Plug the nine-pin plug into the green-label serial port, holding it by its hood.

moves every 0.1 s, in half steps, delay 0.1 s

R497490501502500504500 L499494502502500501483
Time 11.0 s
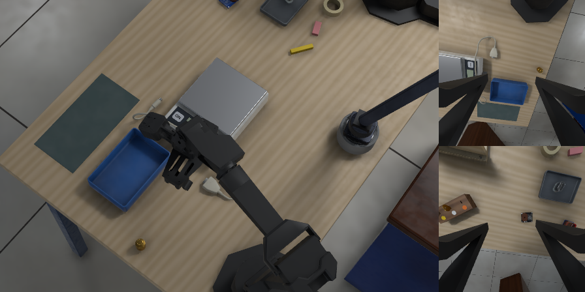C566 R568879593501600500458500409066 L503863392501600499457499410066

L503506507
L511526516502502501500
L521558530502506501500
L532584543502510501500
L535604550502512501500
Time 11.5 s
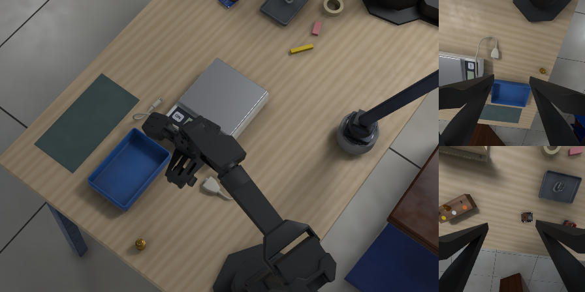C566 R568879593501600500458500409066 L505868395500600499456499410049

L535614550502510501500
L531618545501510498500
L527620543501510498500
L525620539503510499500
L523622535502510501500
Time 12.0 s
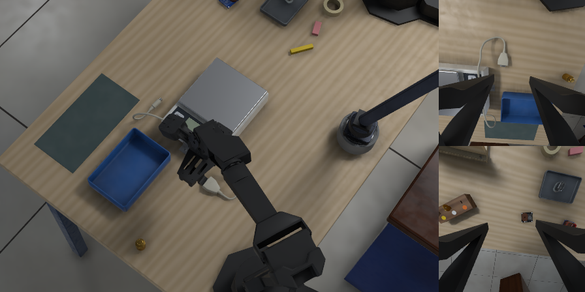C566 R568879593501600500458500409066 L511891404501600499450500413049

L520616529502510501500
L515606521502510501500
L509588515502508501500
L505568510502508501500
L503546507
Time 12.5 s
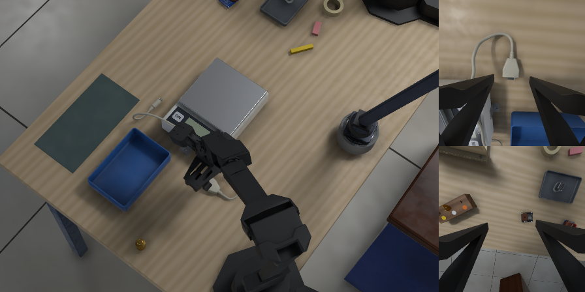C566 R568879593501600500458500409066 L514913408501600499445500417049

hold
L502510504
hold
hold
L501506503
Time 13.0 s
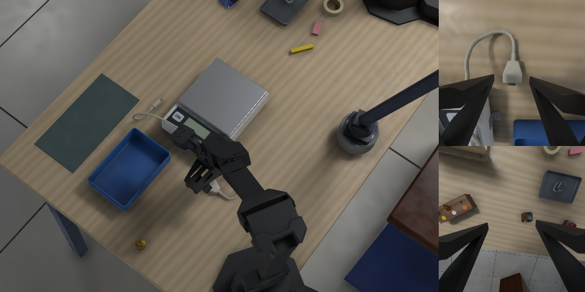C566 R568879593501600500458500409066 L515917409501600499443500418049

L502516501502498501500
L502526501
L501534503503496502500
L501534503
L501530503
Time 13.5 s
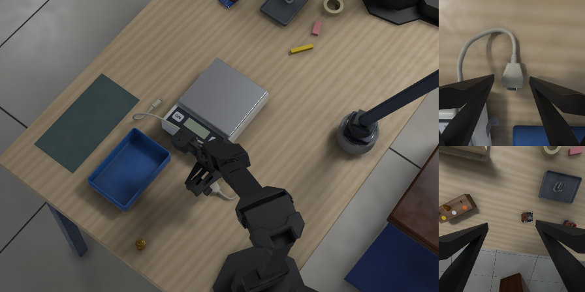C566 R568879593501600500458500409066 L515921409500600500445500417049

L501522503
hold
hold
hold
L501500503502500501460
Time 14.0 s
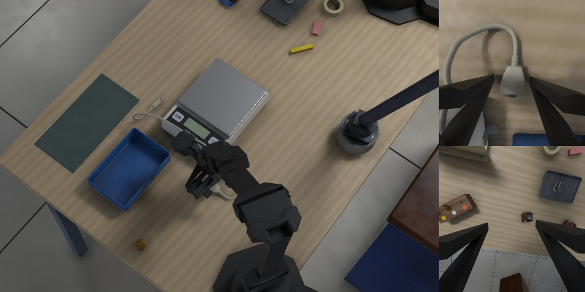C566 R568879593501600500458500409066 L515925409500600501445501416049

L501500503502500501460
L502498501502500501460
L502498501500500500461
hold
hold
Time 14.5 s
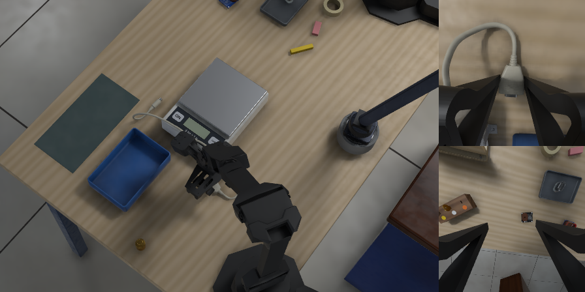C566 R568879593501600500458500409066 L515925409500600501445501416032

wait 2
L497470508503500502500
L492440514505506503500
L476408523507528504500
L456388534507554504500
L434394539505574503500
L417408543502580504500
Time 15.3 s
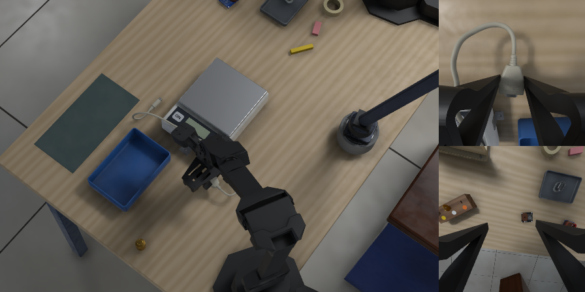C566 R568879593501600500458500409066 L513916411500600501434500425032

L406422552502582504500
L400438558501582503500
L395446562500584504500
L393452566500584504500
L393460570501584506500
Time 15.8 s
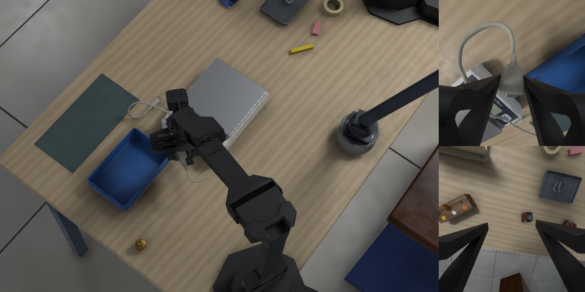C566 R568879593501600500458500409066 L496903420500600501403500477032

L394468573502584504500
L392476574502584504500
L394482576502582504500
L398488580502582504500
L404494586502584504500
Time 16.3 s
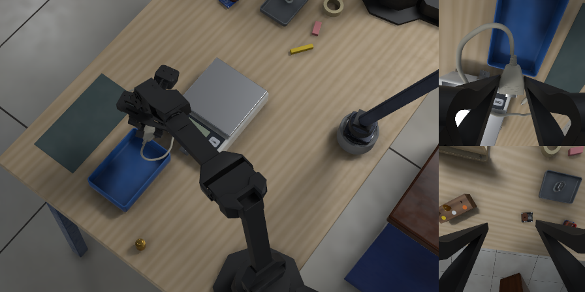C566 R568879593501600500458500409066 L476899434499600500408499538032

L416502596502584504500
L435508605503586502500
L461514612505586503500
L491520617505586503500
L531526613505588503500
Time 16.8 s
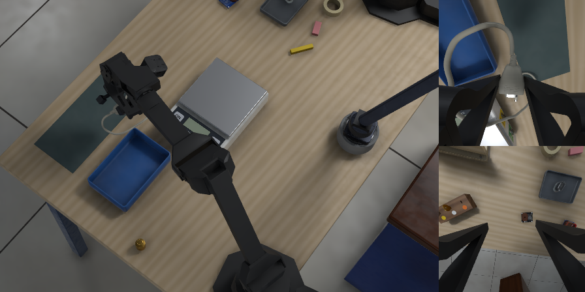C566 R568879593501600500458500409066 L459902452499600501447499585032

L563528607505588503500
L586514593507588504500
L596496584510588506500
L602490575510588506500
L604496567508584505500
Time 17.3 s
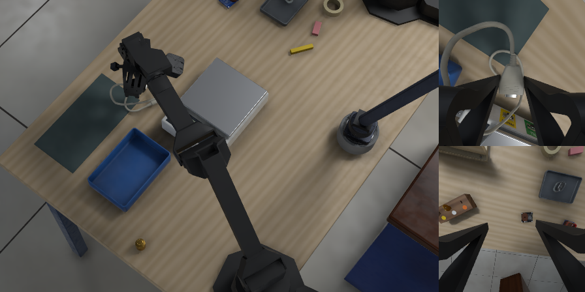C566 R568879593501600500458500409066 L470910471499600503507497600032

L599496557507568504500
L590496549506550501500
L574500536504528500500
L554504527503512499500
L533506516
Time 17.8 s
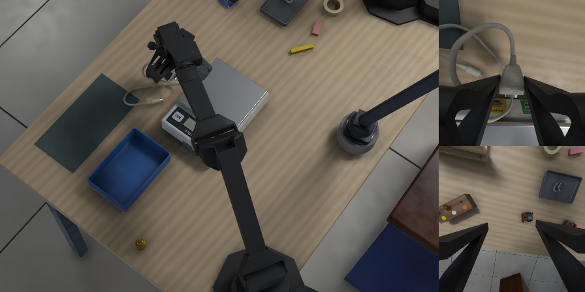C566 R568879593501600500458500409066 L489913481500600505550496586032

hold
hold
hold
hold
hold
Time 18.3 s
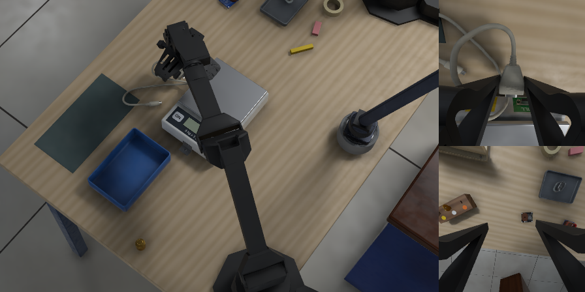C566 R568879593501600500458500409066 L493915483500600505552496586032

hold
hold
hold
L506498506500500500500
L512506507499500502500
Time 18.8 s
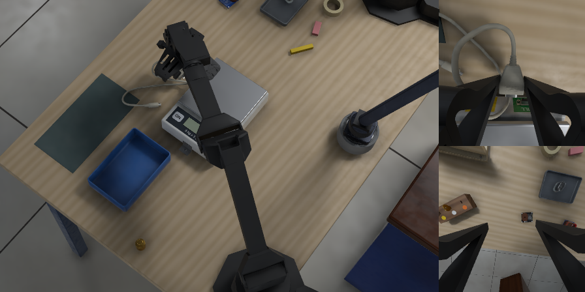C566 R568879593501600500458500409066 L493915483501600505552496586032

L522512514496500502500
L532508520498502503500
L538506522498502503500
L538500519500504504500
L529482513504502505500
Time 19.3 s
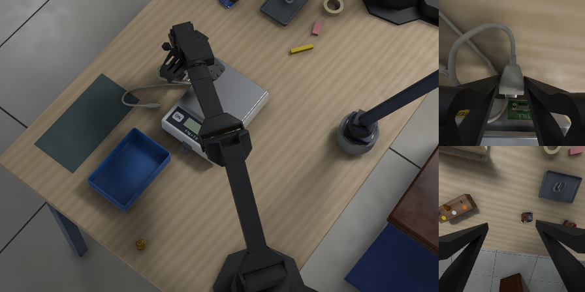C566 R568879593501600500458500409066 L496920484500600500551500586032

L521464508508502505500
L510458506
hold
hold
hold
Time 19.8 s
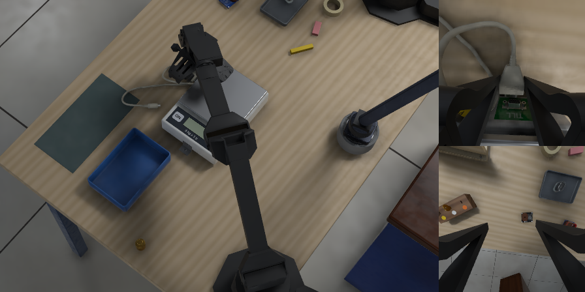C566 R568879593501600500458500409066 L501923484499600499553501585032

hold
hold
hold
hold
hold
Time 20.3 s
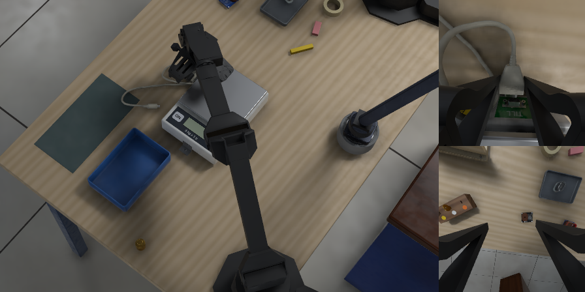C566 R568879593501600500458500409066 L501922484499600499552501585032

hold
hold
hold
hold
L504444512511500505500
L506436513513500506500
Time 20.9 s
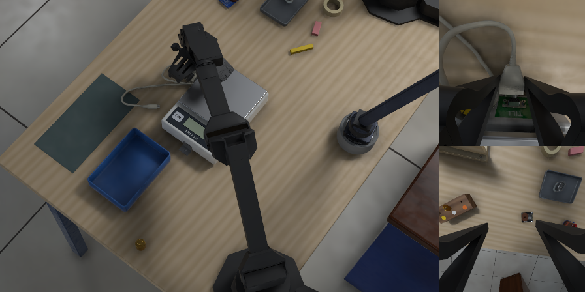C566 R568879593501600500458500409066 L501922484499600499552501585032

L506434513515500507500
L508438514
L511446512
L515454510508502503500
L526454507506504501500
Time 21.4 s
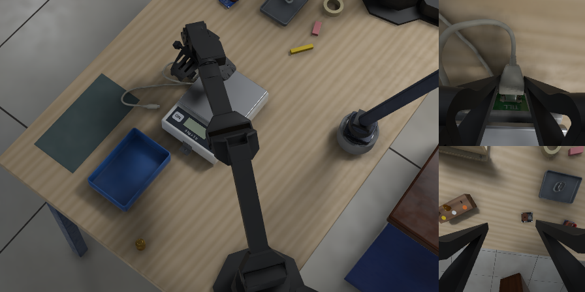C566 R568879593501600500458500409066 L502920485498600502552500585032

L538456507506508499500
L540456508
hold
hold
hold
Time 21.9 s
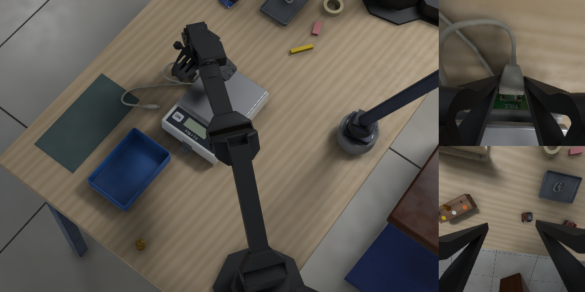C566 R568879593501600500458500409066 L502920484497600502551500586032

L553468509502510497500
L571476511500510496500
L594480509498514492500
L617482509495518490500
L638484508493522489500
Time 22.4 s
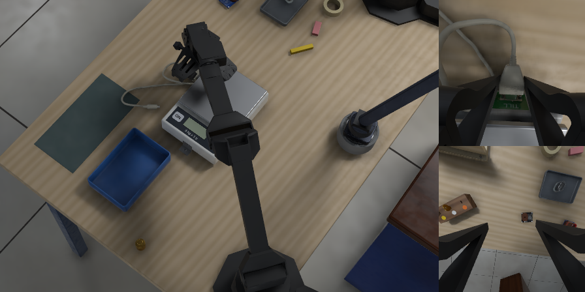C566 R568879593501600500458500409066 L502920484498600502551500586032

L654486506491526488500
L655486509
L647486509
L499474506506500501500
hold
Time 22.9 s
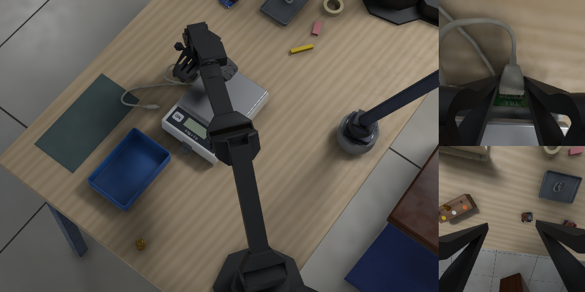C566 R568879593501600500458500409066 L503920484498600501551500586032

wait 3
L487468506508498503500
L478462505510496504500
L475460506
L478460505
L487462506508498503500
L496464507
L499464506508500503500
hold
hold
L499464506506500501516
hold
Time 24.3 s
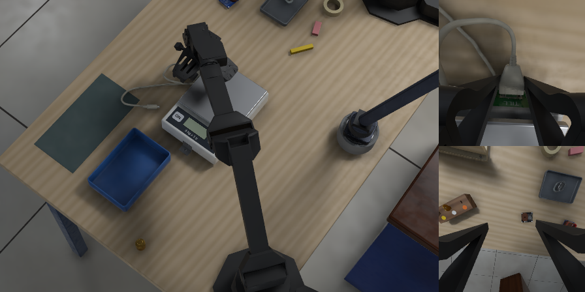C566 R568879593501600500458500409066 L503920484498600501551500586032

hold
hold
L496460510
L496448510508500503500
L494430510510500504500
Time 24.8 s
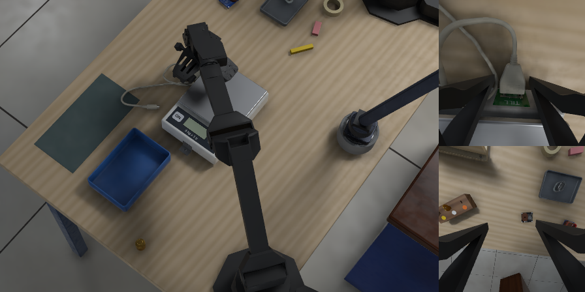C566 R568879593501600500458500409066 L503920483498600500551500586048

L487408506
L482388498512500503500
L475384487
L469386478510498504500
L469396471
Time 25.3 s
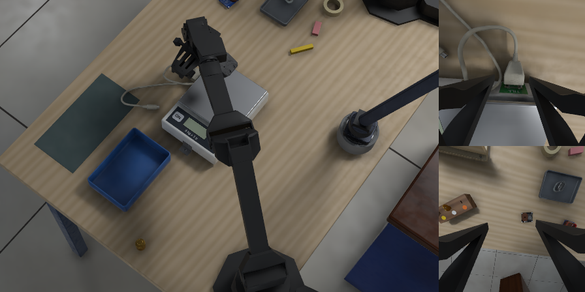C566 R568879593501600500458500409066 L502912483498600501551500586048

L472410469
L476418471
L480424476
L484436483
hold
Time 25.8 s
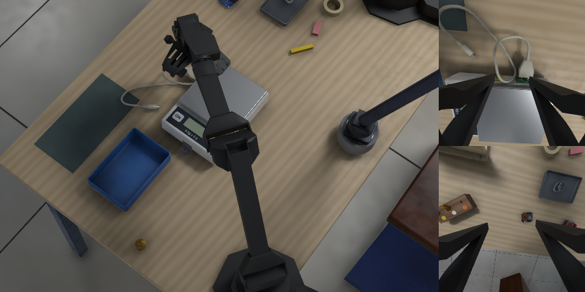C566 R568879593501600500458500409066 L497902477498600501550500586048

hold
hold
L497456498
hold
hold
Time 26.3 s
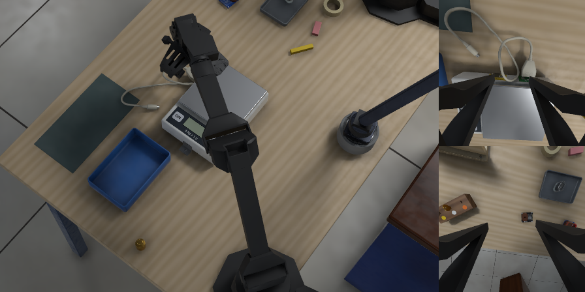C566 R568879593501600500458500409066 L496901476498600501550500587048

hold
hold
hold
hold
hold
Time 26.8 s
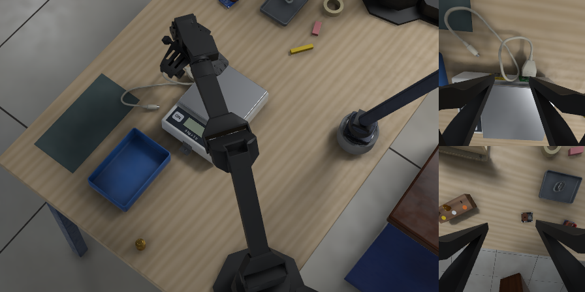C566 R568879593501600500458500409066 L496901476498600501550500586048

done
